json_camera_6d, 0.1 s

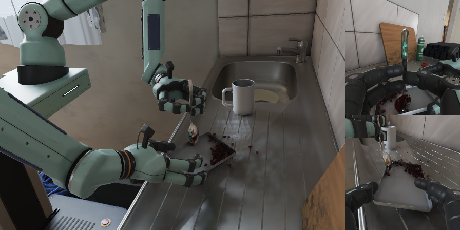R 30 107 713, 71 2 71, 65 36 -67, 86, tips 0 -60 176, 15 32 177, -15 65 178. L 52 -17 747, 41 45 -79, -91 18 -37, 0, tips 0 12 159, 15 -7 160, -15 -7 160. Camera 469, -11 -88 -47
{"right": {"position": [0.030, 0.107, 0.713], "rotation": [0.268, -0.934, -0.237, 0.654, 0.357, -0.667], "gripper": 0.086, "thumb": [0.000, -0.060, 0.176], "index": [0.015, 0.032, 0.177], "middle": [-0.015, 0.065, 0.178]}, "left": {"position": [0.052, -0.017, 0.747], "rotation": [0.023, -0.874, -0.486, -0.913, 0.179, -0.366], "gripper": 0.000, "thumb": [0.000, 0.012, 0.159], "index": [0.015, -0.007, 0.160], "middle": [-0.015, -0.007, 0.160]}}

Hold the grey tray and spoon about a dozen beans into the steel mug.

{"right": {"position": [0.030, 0.107, 0.713], "rotation": [0.270, -0.932, -0.242, 0.652, 0.362, -0.666], "gripper": 0.071, "thumb": [0.000, -0.037, 0.175], "index": [0.015, 0.032, 0.177], "middle": [-0.015, 0.031, 0.176]}, "left": {"position": [0.045, -0.019, 0.756], "rotation": [-0.042, -0.910, -0.413, -0.917, 0.200, -0.346], "gripper": 0.000, "thumb": [0.000, 0.009, 0.157], "index": [0.015, -0.004, 0.159], "middle": [-0.015, -0.004, 0.158]}}
